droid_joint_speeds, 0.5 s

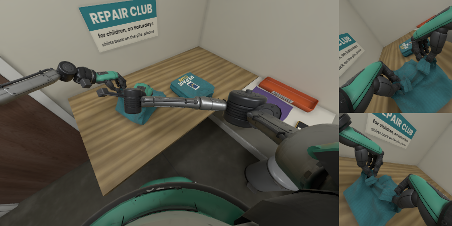R joints 65 14 -82 102 10 -92 100, 504 69 131, 29 13 -95, 93 -28 24, 1, tips 14 39 125, 17 55 126, 4 56 125, -12 49 121, -27 51 110. L joints 78 53 -86 82 120 -39 -41, 577 157 131, 4 -28 -96, -60 76 -24, 1, tips 15 -39 124, 21 -54 127, 4 -57 124, -12 -48 121, -28 -50 110. Torso joints 289. Base. Head -9 49. Camera 110 -11 535, 58 -10 -81, -15 -99 1

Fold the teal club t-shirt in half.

[0.02, 0.17, -0.05, -0.12, -0.08, 0.31, 0.02, 1.00, 0.000, 0.000, 0.000, 0.000, 0.000, 0.000, 0.000, 0.000, 0.000, 0.000, 0.000, 0.000, 0.000, 0.000, 0.000, -0.09, -0.34, 0.07, -0.38, 0.04, 0.11, -0.14, 1.00, 0.000, 0.000, 0.000, 0.000, 0.000, 0.000, 0.000, 0.000, 0.000, 0.000, 0.000, 0.000, 0.000, 0.000, 0.000, -0.001, 0.000, 0.000, 0.000, 0.00, 0.00]
